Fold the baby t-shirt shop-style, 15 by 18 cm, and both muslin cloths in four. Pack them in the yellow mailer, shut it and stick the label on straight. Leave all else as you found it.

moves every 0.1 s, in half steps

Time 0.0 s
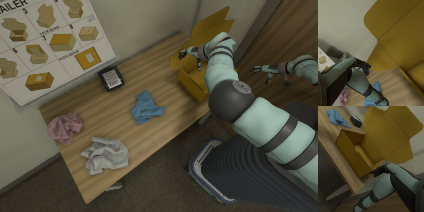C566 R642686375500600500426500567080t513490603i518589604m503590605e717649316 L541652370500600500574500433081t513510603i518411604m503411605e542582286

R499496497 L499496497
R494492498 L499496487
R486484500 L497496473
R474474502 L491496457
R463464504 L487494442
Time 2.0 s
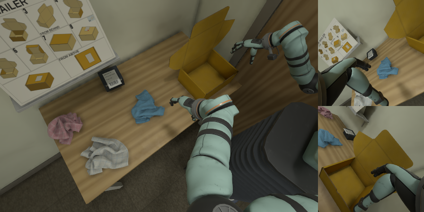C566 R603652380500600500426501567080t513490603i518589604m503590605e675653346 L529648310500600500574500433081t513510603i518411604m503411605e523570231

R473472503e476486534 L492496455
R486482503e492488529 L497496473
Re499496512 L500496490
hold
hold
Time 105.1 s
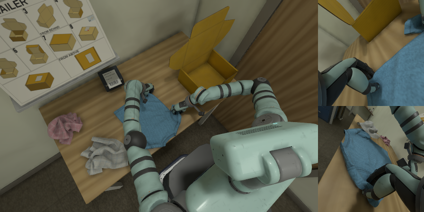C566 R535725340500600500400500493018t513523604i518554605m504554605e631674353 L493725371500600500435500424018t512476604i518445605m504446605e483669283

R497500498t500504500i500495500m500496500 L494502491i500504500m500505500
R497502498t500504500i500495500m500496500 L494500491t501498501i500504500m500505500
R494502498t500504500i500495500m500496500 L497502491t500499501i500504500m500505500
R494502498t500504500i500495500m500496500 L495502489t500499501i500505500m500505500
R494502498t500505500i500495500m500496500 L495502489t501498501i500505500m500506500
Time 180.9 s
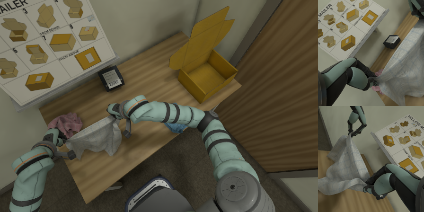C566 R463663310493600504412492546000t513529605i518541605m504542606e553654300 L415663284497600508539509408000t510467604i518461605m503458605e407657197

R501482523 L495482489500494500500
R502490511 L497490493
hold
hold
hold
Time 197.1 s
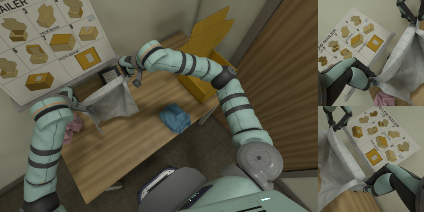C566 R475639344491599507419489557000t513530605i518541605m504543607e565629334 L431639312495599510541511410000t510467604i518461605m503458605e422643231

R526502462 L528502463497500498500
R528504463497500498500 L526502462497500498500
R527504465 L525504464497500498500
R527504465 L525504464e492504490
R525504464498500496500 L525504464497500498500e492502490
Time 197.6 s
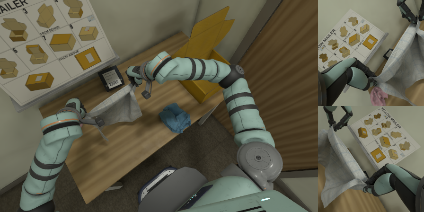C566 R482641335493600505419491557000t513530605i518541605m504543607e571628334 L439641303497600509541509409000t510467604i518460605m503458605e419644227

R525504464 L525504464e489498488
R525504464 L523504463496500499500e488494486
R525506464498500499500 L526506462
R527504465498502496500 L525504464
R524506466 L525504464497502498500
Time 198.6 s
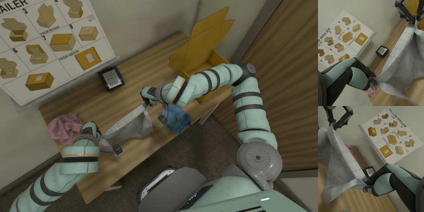C566 R497647315497600502419496558000t513530605i518541605m504543607e580625334 L454647283499600504540504408000t510467604i518460605m503458605e413638219

R524516466498500496500 L521516466496504499500e497508491
R523518467497500498500 L521518466497504498500
R522520469497500498500 L523518467497504498500
R518516474 L519514472
R514510480499500497500 L514508480498502499500
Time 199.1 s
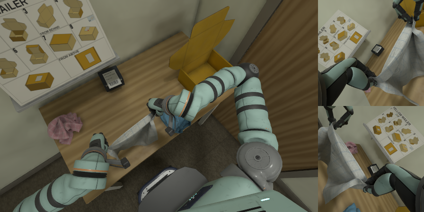C566 R502652308499600501419499558000t513530605i518541605m504543607e582625334 L459652276500600501537501407000t510467604i518460605m503458605e411639216

R508502489 L508504489
hold
R501498498
hold
hold
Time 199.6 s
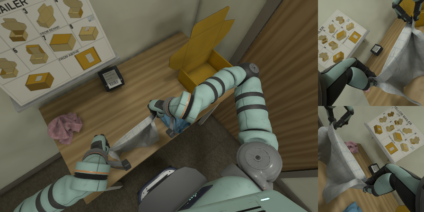C566 R503652307500600501419500558000t513530605i518541605m504543607e582625334 L460652275500600501536501407000t510467604i518460605m503458605e411639215

hold
R499506502 L497506501
R497516505 L495516504499500502500
R493524507 L494524508e511540498
R493530510500500500500 L493530510e515552496
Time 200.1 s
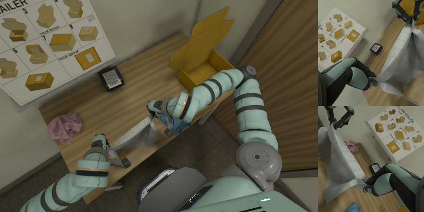C566 R502656308500600500419500558000t513530605i518541605m504543607e582628334 L459656276500600500537500407000t510467604i518460605m503458605e413644215

R492534511499500502500 L492534511500500500500e516554494
R491534513 L489534512e517552493
R490532515500500500500 L488532514499498502500e520548492
R490530515 L490532515e520544492
R490530515500502500500 L489530516502498501500e520542492
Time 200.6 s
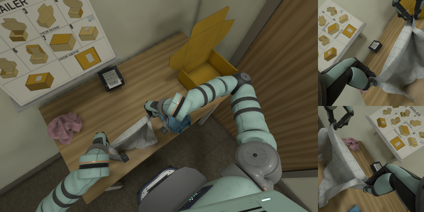C566 R499666312500600499419500558000t513530605i518541605m504543607e583637333 L456666280500600499537499407000t510467604i518460605m503458605e417657213

R489530516 L487530515e520542492
R486530520 L486528517500498500500
R486530520 L486528520500498500500
R486528520502502501500 L486528520502498501500
R486526520 L485528519502498501500
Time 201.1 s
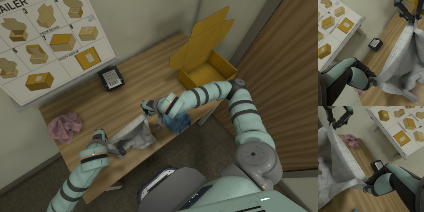C566 R494676319500600499419500559000t513530605i518541605m504543607e582645331 L451676287500600499539500408000t510467604i518460605m503458605e422666212

R484526520500502500500 L484528520500496500500
R484528520 L484526523
R484526523502502501500 L484526523
R484526523502502501500 L482526522502498501500
R484526523 L482526522
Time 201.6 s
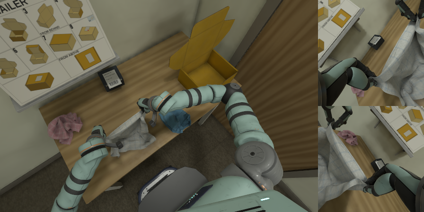C566 R489684325500600499420501560000t513530605i518541605m504543607e580651329 L446684293500600499542499409000t510467604i518460605m503458605e425669211

R484526523500502500500 L484526520502498501500
R484526523 L484524523502496501500
R484524523502502501500 L484524523
R484524523 L482526522501498498500
R485526521 L482526522501498498500
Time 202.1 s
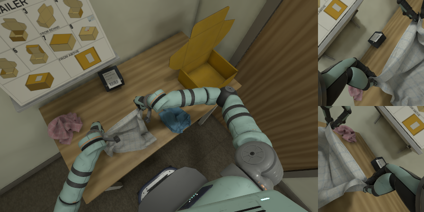C566 R484692332500600499421500561000t513530605i518541605m504543607e577655328 L441692300500600499544499410000t510467604i518460605m503458605e427671212

R485526521500502500500 L484524523
R484526523 L485524521502498501500
R484524523502502501500 L484524520
R485524521 L482524522500498500500
R485526521500502500500 L484524523500498500500
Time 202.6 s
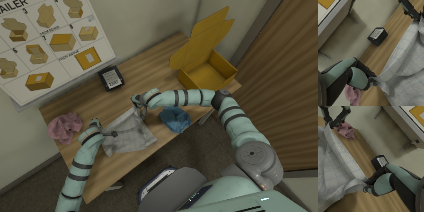C566 R480700338500600499422501562000t512530605i518541605m504543607e573658326 L436700306500600499545499411000t510467604i518460605m503458605e428672215

R484526523500504500500 L484524523
R484524523 L484524523502498501500
R485524521502502501500 L482524522
R485524521502502501500 L482524522
R484524523 L484524523
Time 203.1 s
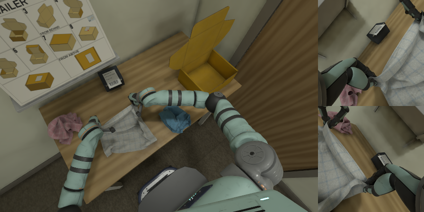C566 R475708345500600499423501564000t512530605i518541605m504543607e568661324 L431708313499600499546499411000t510467604i518460605m503458605e430671218

R483524525502502501500 L484524523500498500500
R484524523 L484524523
R484524523500502500500 L481522523503498499500
R483522525500504500500 L481520523
R483522525 L483520525
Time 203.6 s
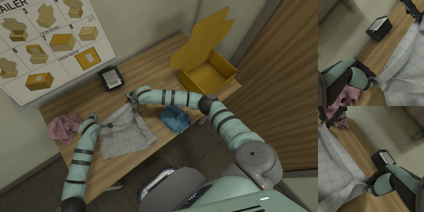C566 R469716352500600499425501566000t512530605i518541605m504543607e560662322 L426716320500600499547500412000t510467604i518460605m503458605e433670224

R482522522 L483520525
R483520525 L481520523500498500500
R483518525 L481518523
R486514520 L485514521502500501500
R491508513 L490508515
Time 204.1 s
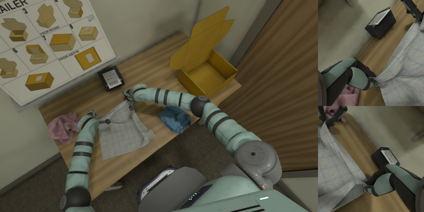C566 R465722359500600499425501566000t512530605i518541605m504543607e551662320 L421722326500600499548499412000t510467604i518460605m503458605e437667232

R497502505
L498496499
hold
hold
hold
R503498499t505538478i497476486m501486491 Lt507466480i497522487m501511493
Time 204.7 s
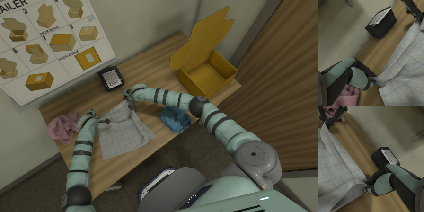C566 R464722359500600499425500566000t512530605i518541605m504543607e550662319 L421722327500600500548500412000t510467604i518460605m503458605e437666233

R503498502t503520491i499493496m500499496 L498496499t505484492i499505496m501499497
R505496503t501497499i500513501m500513500 L496496499t503507500i500485502m500487500
R507494507t500488500i500518501m500517499 L494496498t503515501i500481501m499484500
R507496507t500485500i500521499m500517499 L492494497t503519501i499479499m499484500
R505496506t500488500i500513499m500510499 L491494499t501514501i499487499m500490500
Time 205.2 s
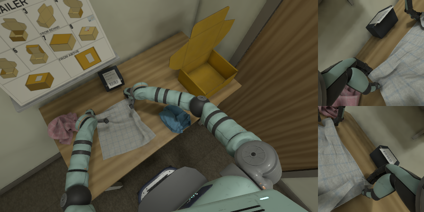C566 R465722361500600499425501566027t512520605i518559606m503560605e550662319 L419722327500600500548500412026t513480604i518441605m503440605e437665233

R505494506t500495500i500504499m500503500 L493496500t500505500i500495499m500497500
R507494505 L496496499
R505496503502500501500 L494496498
R504496505 L494496498
R505496506 L494494498
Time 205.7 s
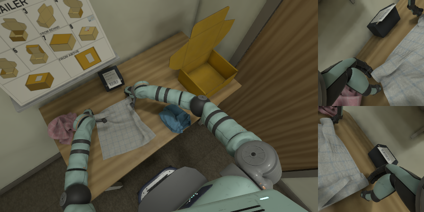C566 R466722363500600500425500566031t513517605i518561605m503561605e551661320 L417722328500600500548500412031t513482604i518439605m503439605e437664234

R507494505 L494494498
R507494505 L494496498
R505496503501502498500
Li500501501
hold
